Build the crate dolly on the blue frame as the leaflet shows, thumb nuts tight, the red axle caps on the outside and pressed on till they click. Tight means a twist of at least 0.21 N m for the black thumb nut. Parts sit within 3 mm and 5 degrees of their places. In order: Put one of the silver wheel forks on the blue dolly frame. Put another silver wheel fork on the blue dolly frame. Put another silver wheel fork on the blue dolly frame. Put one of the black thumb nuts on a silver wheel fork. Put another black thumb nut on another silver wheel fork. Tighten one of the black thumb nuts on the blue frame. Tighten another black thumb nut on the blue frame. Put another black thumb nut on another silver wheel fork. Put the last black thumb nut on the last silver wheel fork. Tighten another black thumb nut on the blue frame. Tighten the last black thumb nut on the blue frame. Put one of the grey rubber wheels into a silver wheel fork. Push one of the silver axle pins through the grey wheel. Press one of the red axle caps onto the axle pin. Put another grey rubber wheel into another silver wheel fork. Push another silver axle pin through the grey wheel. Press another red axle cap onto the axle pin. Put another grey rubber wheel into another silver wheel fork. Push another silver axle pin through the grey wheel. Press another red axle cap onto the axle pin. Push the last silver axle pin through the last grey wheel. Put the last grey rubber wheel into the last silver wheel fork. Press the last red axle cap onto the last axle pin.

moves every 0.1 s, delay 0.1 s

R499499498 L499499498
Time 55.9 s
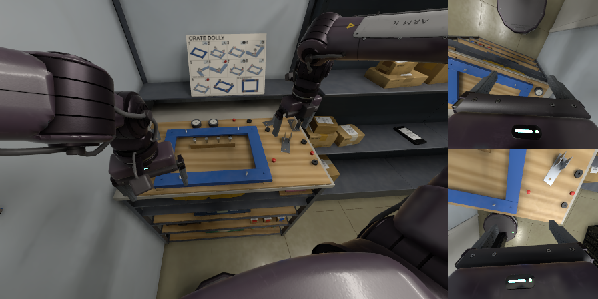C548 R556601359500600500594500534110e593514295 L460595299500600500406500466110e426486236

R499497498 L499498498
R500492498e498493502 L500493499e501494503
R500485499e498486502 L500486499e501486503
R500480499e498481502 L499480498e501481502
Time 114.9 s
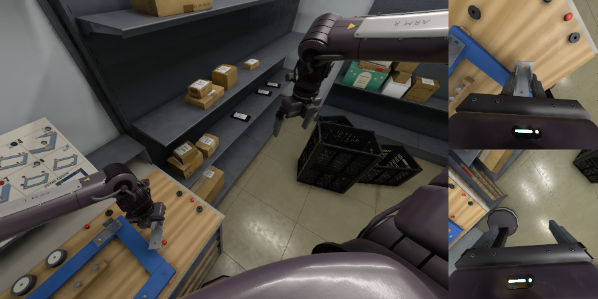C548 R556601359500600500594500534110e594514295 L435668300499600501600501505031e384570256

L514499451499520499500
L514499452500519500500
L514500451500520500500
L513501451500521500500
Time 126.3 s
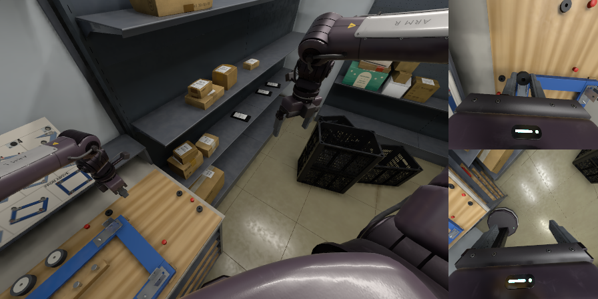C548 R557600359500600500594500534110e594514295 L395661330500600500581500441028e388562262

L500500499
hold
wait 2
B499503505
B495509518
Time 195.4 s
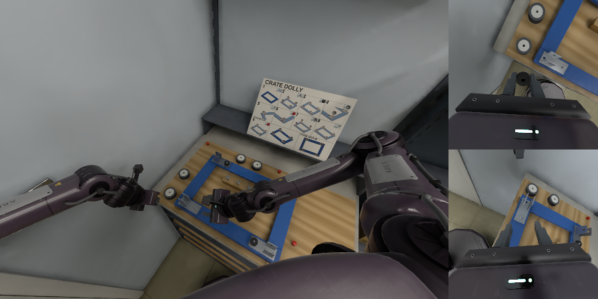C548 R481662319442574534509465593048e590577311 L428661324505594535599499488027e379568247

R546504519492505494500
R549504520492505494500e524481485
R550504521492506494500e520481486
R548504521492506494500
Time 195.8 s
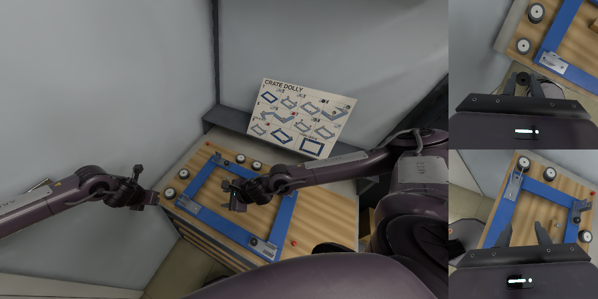C548 R501663328451583528514475596048e601569304 L428661324505594535599499488027e378568247

R548504520493505494500
R549503520494505493500
R549503521494505493500
R548504521494505494500
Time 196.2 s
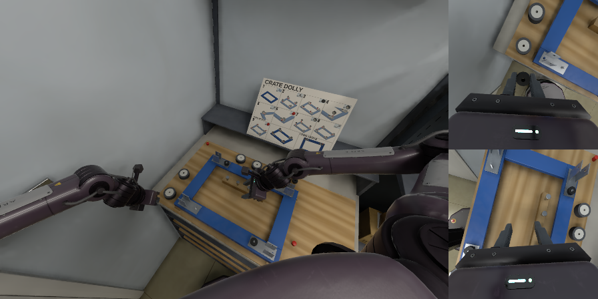C548 R523665337462590523520484597048e609564297 L428661324505594535599499488027e378568247

R549504520494506494500
R549503521494506493500
R549503521494506493500
R548504521494506494500
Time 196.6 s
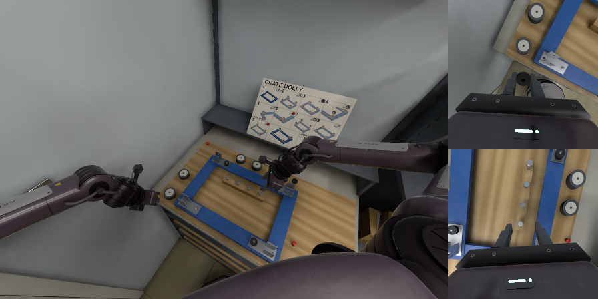C548 R545667347472595517527491596048e612562292 L428661324505594535599499488027e378568247

R548504520494506493500e495497508
R548504520495506493500
R548504521495506493500
R549506519494506492500
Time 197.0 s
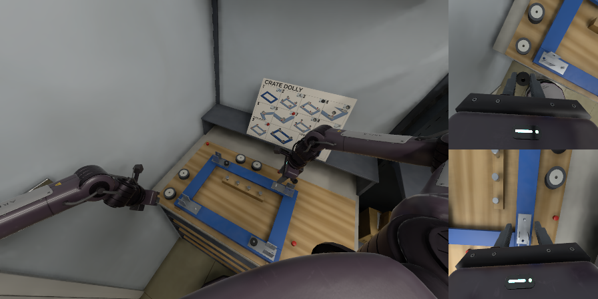C548 R566669356482598510536497593048e611561294 L428661324505594535599499488027e378568247

R548509520495506491500
R545514519495507491500
R536523515496507492500
R525530509497506493500e473515524
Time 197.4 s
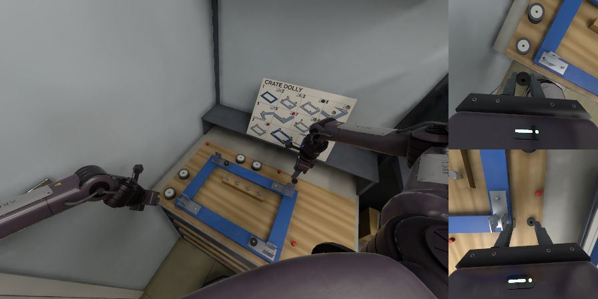C548 R587675365495600503545500589048e605563301 L428661324505594535599500488027e378568247

R512529504498503495500
R503522501
R500512497
hold
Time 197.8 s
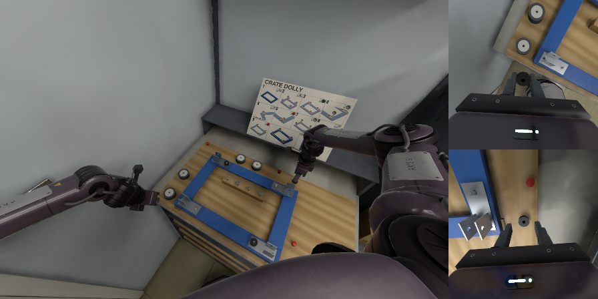C548 R592687367501600500548500588048e597569307 L428661324505594535599499488027e378568246

hold
hold
hold
hold
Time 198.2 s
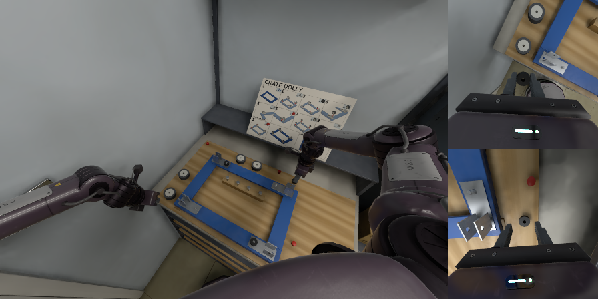C548 R592687367501600500548500588048e596570308 L428661324505594535599500488027e378568247

R498499499
R497498499
hold
hold
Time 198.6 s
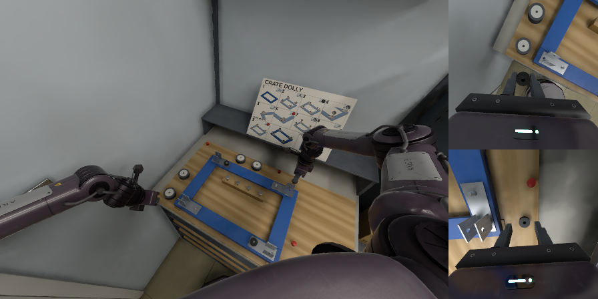C548 R591687367501600500548500588048e596570308 L428661324505594535599499488027e378568247

hold
R502505498500495500500
R504511498500490500500
R504513498500490500500
R503512498500491500500
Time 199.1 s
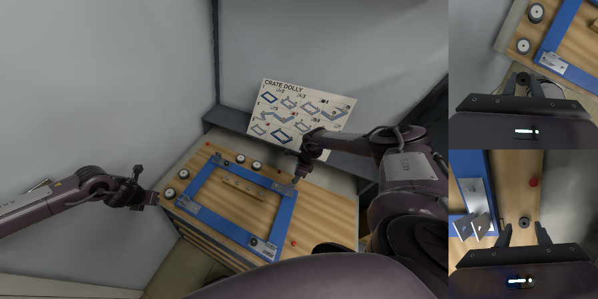C548 R592689367500600500542500591048e595571308 L428661324505594535599499488027e378568247

R502511498500494500500
R501510498500496500500
R499509498
R499508498
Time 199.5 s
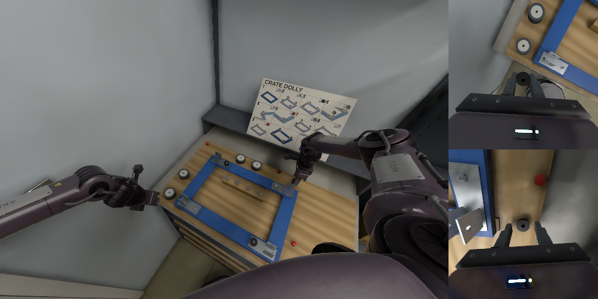C548 R593695367500600500532500595048e592575310 L428661324505594535599499488027e378568247

R499504499
R500500498
hold
hold
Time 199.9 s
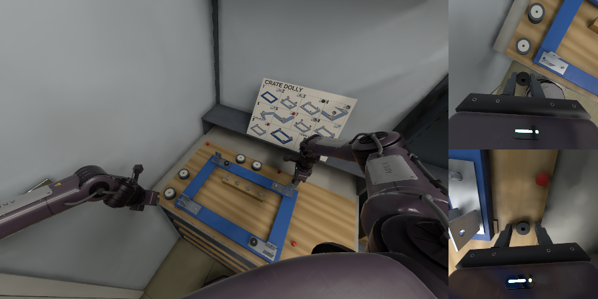C548 R593698367500600500532500595048e590577310 L428661324505594535599499488027e378568247

hold
hold
R500498498
hold
hold
R500499498
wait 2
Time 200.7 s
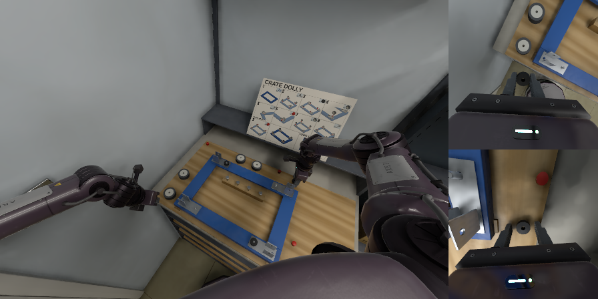C548 R594698367500600500532500595048e591577310 L428661324505594535599499488027e378568247

R499498498501500500460
R499498498501500500460
R500498498500500500460
R499499499
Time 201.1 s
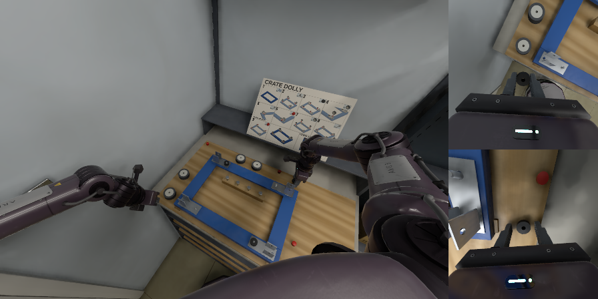C548 R594697366500600500532500595048e591576310 L428661324505594535599499488027e378568247

R499499499500500500466
hold
R500495498 L501500499499498499500
R500487498 L504500499498493498500
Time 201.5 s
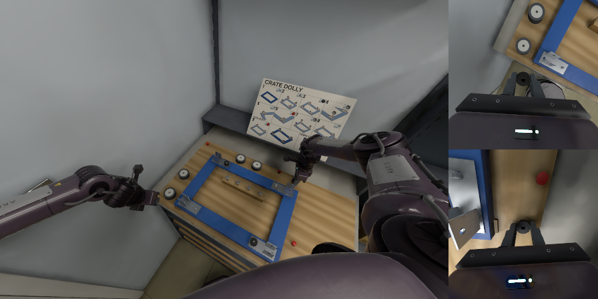C548 R594697367500600500532500595029e591577310 L428661324505594535599499488027e378568247

R499476498 L511502499496487496500
R499466498500499500500 L519505500493482495500
R497460498500494500500 L527507501492478495500
R492456497500486500500e513473494 L533508502491474495500
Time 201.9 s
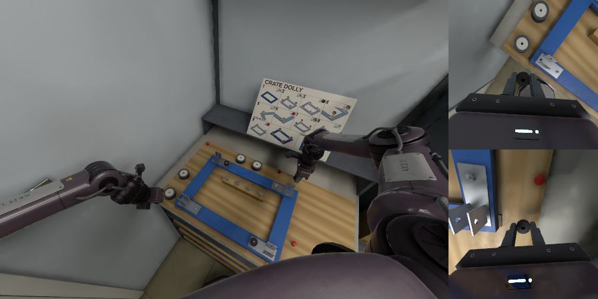C548 R594688366500600500531500595029e597570308 L433662324504596529600494506027e382570252

R486462494499478500500 L536509503490471495500
R480475491499472500500 L538510502490470495500
R476488489500470500500 L538510502491470496500
R474496489500469500500 L537510502491471498500
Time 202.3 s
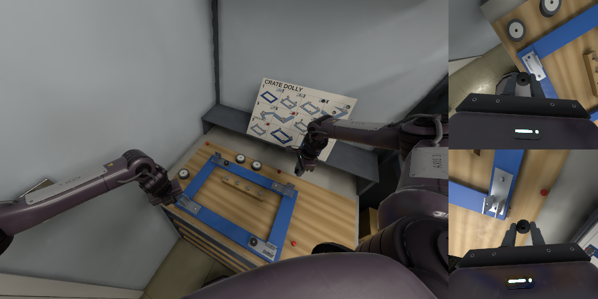C548 R588673364500600500501500600029e602560304 L448667326502599516587490548027e395577266

R473498489500469500500 L534511501491472499500e543507525
R473499489500469500500 L528512500492474499500e539500522
R474499489500469500500 L518513501495480500500
R474499489500469500500e494503505 L509515500497488500500
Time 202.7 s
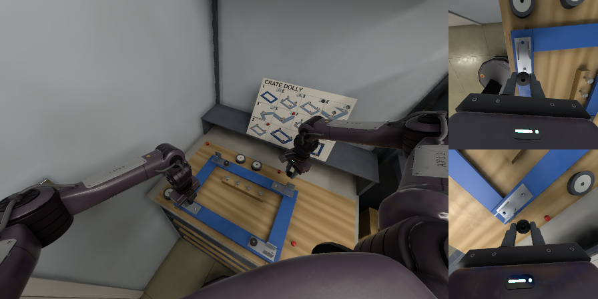C548 R576672360500600500454500589029e601559304 L463672327500600503559498581027e412581276

R476501490500471500500 L502512498499495500500
R480503491500474500500 L499505498500498500500
R486506494500480500500
R493511496500487500500
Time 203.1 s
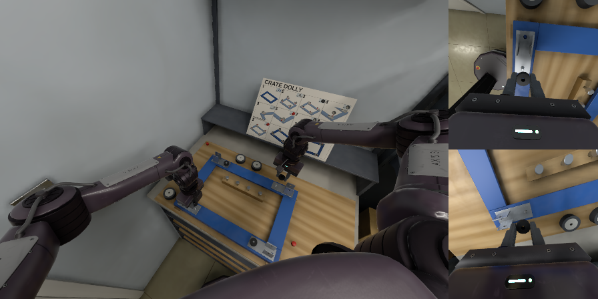C548 R566673357500600500420500561029e600559306 L466677327500600500549500587027e417583277

R498510497500493500500
R499504498
hold
R499498499501500500500
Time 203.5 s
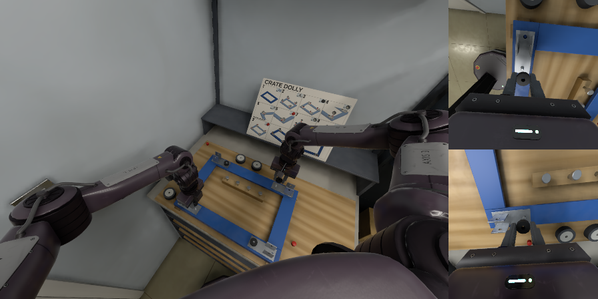C548 R565677356500600499413500550029e598561307 L466677327500600500549500587027e418583277

hold
hold
hold
hold
L498499498
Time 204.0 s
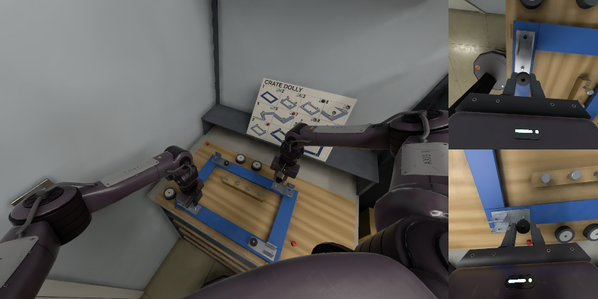C548 R565677356500600500413500550029e598561307 L466677327500600500549500587027e418583277

hold
hold
hold
R500505499 L499505498
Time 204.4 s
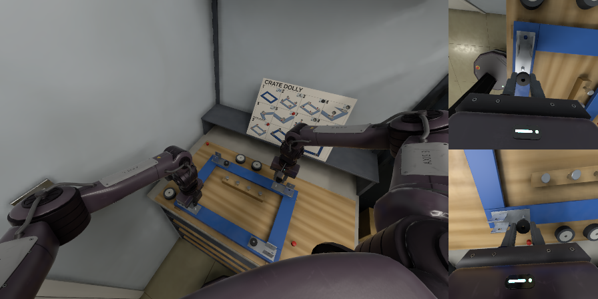C548 R565677356500600500413500550029e598561307 L465677327500600500549500587027e417583277

R500512500499500500500 L498512498
R499514500 L498514498500500499500
R499511500 L498512499
R499509499 L498510499
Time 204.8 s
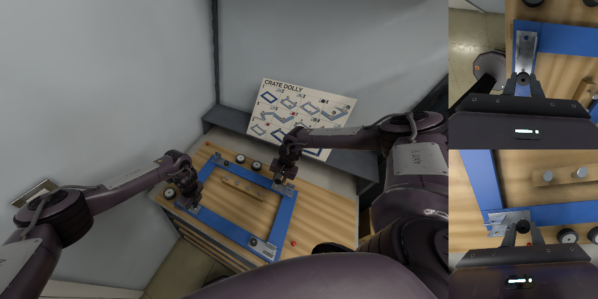C548 R564682356500600499413501550029e595563309 L465682327501600499549500587027e418585276

R500508498 L499509497
R499507498 L500507497
R499505498 L500505498
R499503498 L500503499
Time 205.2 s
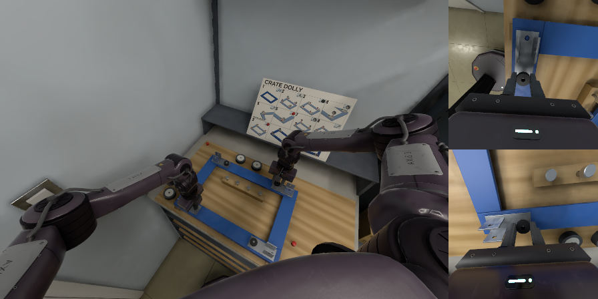C548 R564686356500600499413500550029e594565310 L465686327501600500549500587027e419587276

R500502498 L500502499
R500501498 L499501499
L499500498
hold
